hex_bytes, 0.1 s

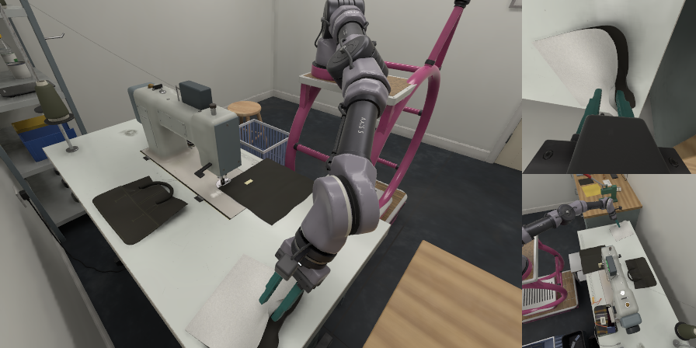R 16 478 242, -42 89 -15, 62 16 -76, 25. Camera 1287, 0 59 81, 100 1 0

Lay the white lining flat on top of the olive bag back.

7DC8247707CB808809AF4
